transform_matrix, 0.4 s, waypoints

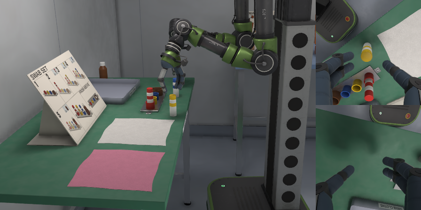R 394 -229 89, 0 0 -100, -18 98 0, 53, tips 0 -36 145, 12 35 146, -12 35 146. L 412 199 126, 0 0 -100, 74 67 0, 54, tips 0 36 145, 12 -35 147, -12 -35 147. Base. Camera 408 1756 595, 4 -94 -33, -100 -3 -4
right matrix: -0.984 -0.179 0.002 0.394 -0.179 0.984 0.000 -0.229 -0.002 0.000 -1.000 0.089; gripper: 0.053; thumb: 0.000 -0.036 0.145; index: 0.012 0.035 0.146; middle: -0.012 0.035 0.146
left matrix: -0.675 0.738 -0.004 0.412 0.738 0.675 -0.001 0.199 0.002 -0.004 -1.000 0.126; gripper: 0.054; thumb: 0.000 0.036 0.145; index: 0.012 -0.035 0.147; middle: -0.012 -0.035 0.147
base: 0.000 0.000 0.000

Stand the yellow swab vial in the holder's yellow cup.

right matrix: -0.985 -0.172 0.000 0.394 -0.172 0.985 -0.004 -0.229 0.001 -0.004 -1.000 0.089; gripper: 0.054
left matrix: -0.674 0.739 -0.002 0.412 0.739 0.674 -0.001 0.199 0.001 -0.002 -1.000 0.102; gripper: 0.038; thumb: 0.000 0.028 0.145; index: 0.012 -0.027 0.147; middle: -0.012 -0.026 0.147
